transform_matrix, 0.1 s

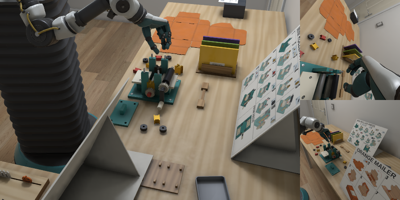R 552 -325 163, 33 -31 -89, 67 74 -1, 29, tips 15 25 124, 23 69 126, 6 69 125, -10 40 66, -22 39 60. Base. Camera 521 -1348 720, -1 79 -61, 100 0 -1
matrix: -0.662 0.672 0.332 0.552 0.597 0.740 -0.309 -0.325 -0.453 -0.006 -0.891 0.163; gripper: 0.029; thumb: 0.015 0.025 0.124; index: 0.023 0.069 0.126; middle: 0.006 0.069 0.125; ring: -0.010 0.040 0.066; little: -0.022 0.039 0.060
base: 0.000 0.000 0.000

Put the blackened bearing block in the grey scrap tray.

matrix: -0.788 0.441 0.429 0.546 0.388 0.897 -0.210 -0.312 -0.477 0.001 -0.879 0.161; middle: 0.006 0.068 0.125; little: -0.021 0.039 0.060
